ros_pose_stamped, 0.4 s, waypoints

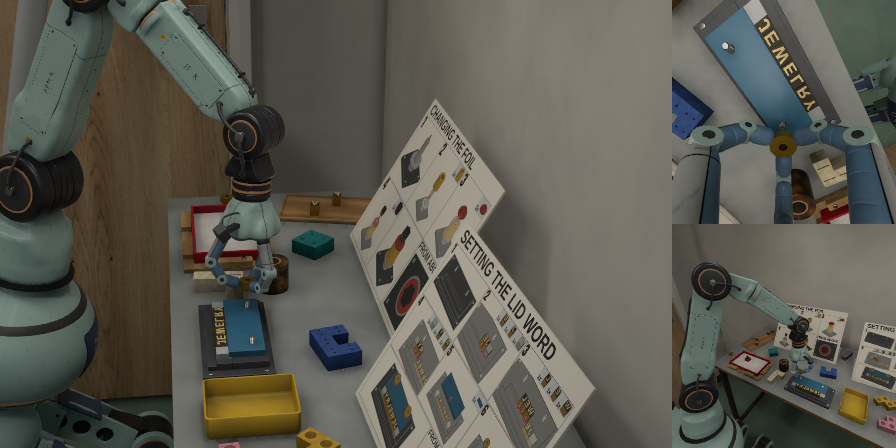R 298 -248 66, -7 -11 -99, -45 89 -7, 22, tips 0 -20 132, 17 9 132, -16 9 131. Base. Camera 182 -1805 901, 15 89 -42, 99 -16 1
pose: {position: {x: 0.2976, y: -0.2482, z: 0.0662}, orientation: {x: 0.231, y: -0.971, z: 0.047, w: 0.048}}
gripper: {position: 0.0222}
thumb: {thumb_x: 0.0000, thumb_y: -0.0202, thumb_z: 0.1319}
index: {index_x: 0.0165, index_y: 0.0091, index_z: 0.1317}
middle: {middle_x: -0.0159, middle_y: 0.0088, middle_z: 0.1311}
base: {forward: 0.0000, left: 0.0000, turn_left: 0.000}

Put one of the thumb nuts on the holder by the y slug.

pose: {position: {x: 0.2976, y: -0.2482, z: 0.0602}, orientation: {x: 0.231, y: -0.971, z: 0.048, w: 0.048}}
gripper: {position: 0.0075}
thumb: {thumb_x: 0.0000, thumb_y: -0.0133, thumb_z: 0.1281}
index: {index_x: 0.0075, index_y: 0.0033, index_z: 0.1258}
middle: {middle_x: -0.0071, middle_y: 0.0039, middle_z: 0.1254}
base: {forward: -0.0006, left: -0.0002, turn_left: 0.000}
